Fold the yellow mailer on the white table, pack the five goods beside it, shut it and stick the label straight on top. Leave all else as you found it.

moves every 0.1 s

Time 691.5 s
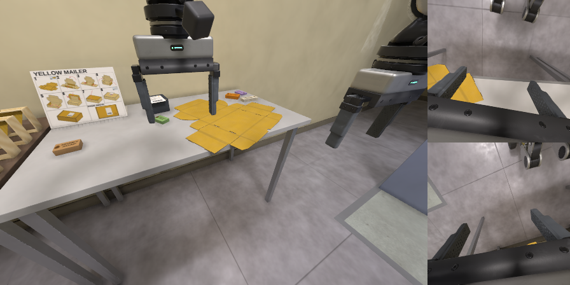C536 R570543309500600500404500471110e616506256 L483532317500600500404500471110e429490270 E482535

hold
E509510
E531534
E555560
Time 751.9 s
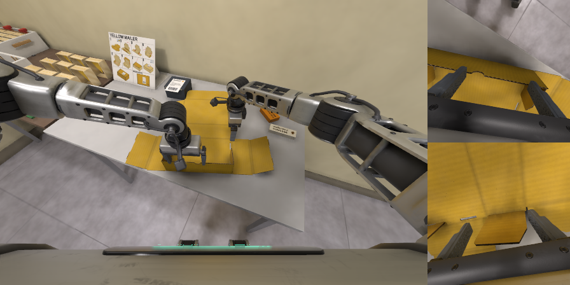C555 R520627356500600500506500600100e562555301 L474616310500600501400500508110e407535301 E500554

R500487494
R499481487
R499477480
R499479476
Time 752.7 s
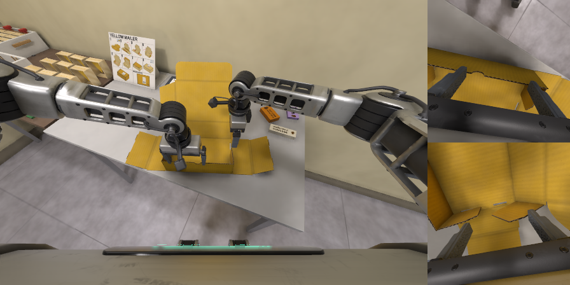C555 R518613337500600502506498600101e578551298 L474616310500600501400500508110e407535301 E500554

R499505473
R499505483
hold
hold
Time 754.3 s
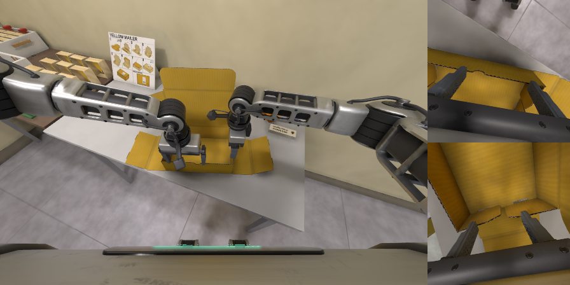C555 R517617326500600501510499599077e582554295 L474614309500600500400500508110e407534301 E500554

L500487502
hold
hold
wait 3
L500502502
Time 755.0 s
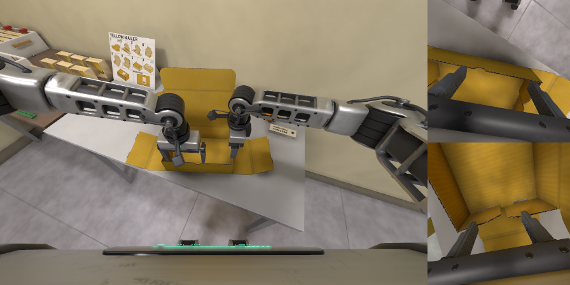C555 R517617326500600501510499599077e582554295 L474610310500600500400500508110e406532300 E500554

hold
hold
L501501502
hold
L497500502500500500460
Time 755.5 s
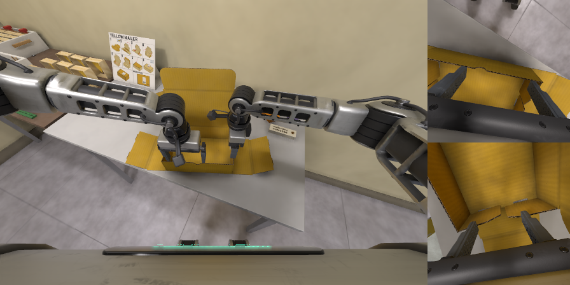C555 R517617326500600501510499599077e582554295 L474611310500600500400500508110e407532301 E500554

L481497507500500500460
L464494512500500500460
L455495514501500500474
L453498515503500500500
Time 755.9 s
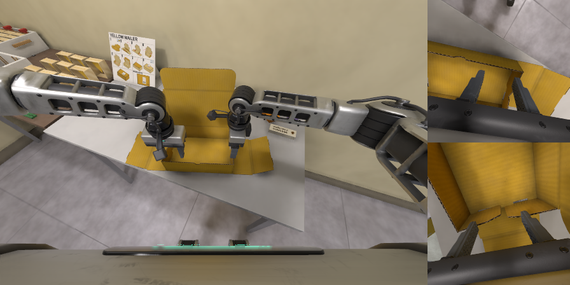C555 R517617326500600501510499599077e582554295 L461608314500600501400500508048e396530294 E500554

L453500517506500500500e468494471
L454501518509500500500e470494469
L454501520510500500500
L455501521510500500500
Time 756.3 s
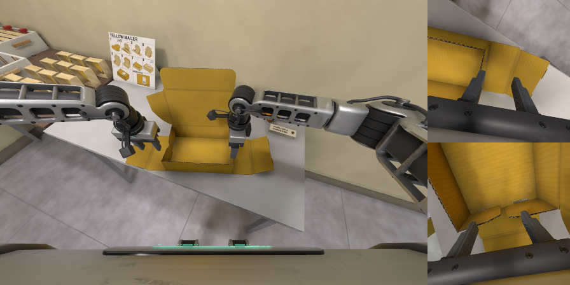C555 R517617326500600501510499600077e582554295 L440608322501599514400500508048e382528280 E500554

L455502522510500500500
L455502522509499500500
L455502523509499500500
L455503523510500499500
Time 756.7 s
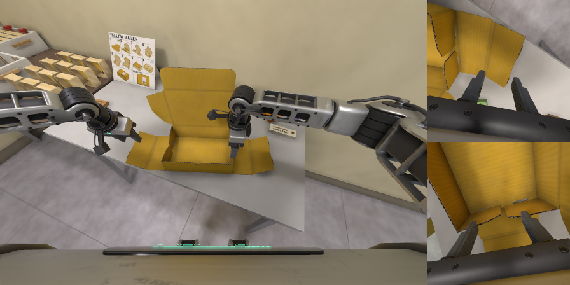C555 R517617326500600501510499600077e582554295 L420608332502596528400500507048e374529267 E500554

L456506522510500499500
L459510521510500500500
L472525515507500500500
L486540508503500500500e505508512
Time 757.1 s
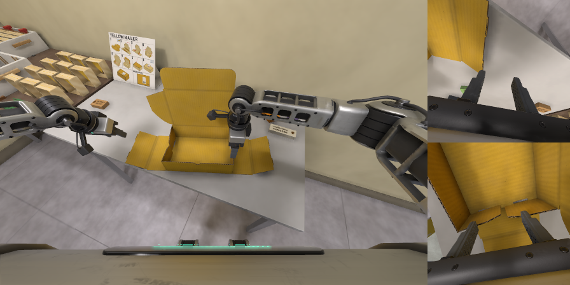C555 R517617326500600501510499600078e582554295 L404614340503591541400500507048e371531261 E500554

L496545504
L500540502
L503532500
L505521501
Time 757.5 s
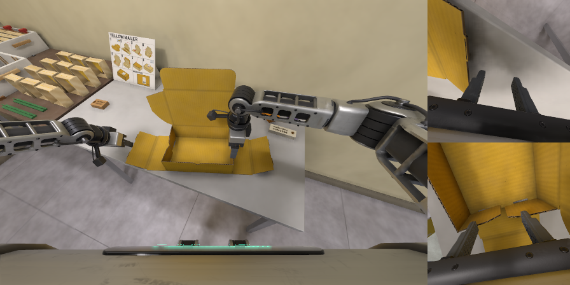C555 R517617326500600501510499600077e582554295 L403631341503591542400500508048e375537268 E500554

L511504501
L517491500
L520485500
L523484500500500500500
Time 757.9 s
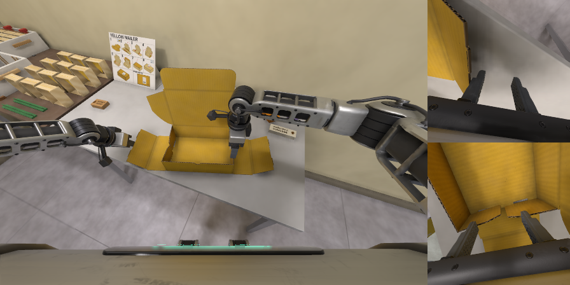C555 R517617326500600501510499600077e582554295 L409629340503591542400500507048e375537269 E500554

L524482500
L526481500
L528477500
L529475500
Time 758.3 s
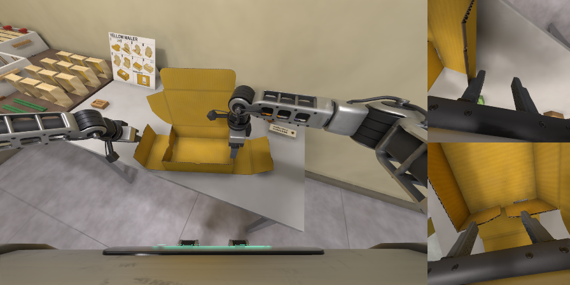C555 R517617326500600500510500600077e582554295 L420619339503591542400500507048e375535270 E500554

L529476501e506491512
L530479501
L534482500
L539487500
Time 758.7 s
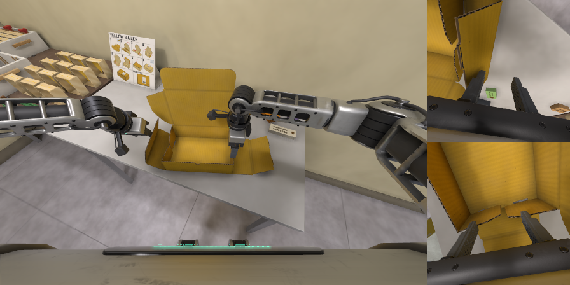C555 R517617326500600500510500599077e582554295 L431610339503591542400500507048e379532275 E500554

L541494499
L541501500
L535508500
L527512500
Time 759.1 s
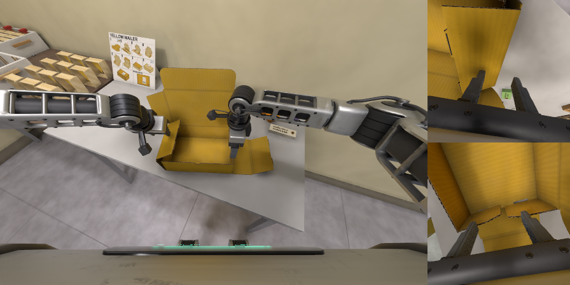C555 R517617326500600500510500600077e581554295 L449608337503591542400500507048e387533286 E500554

L518517501
L512522501
L507525501
L505527501
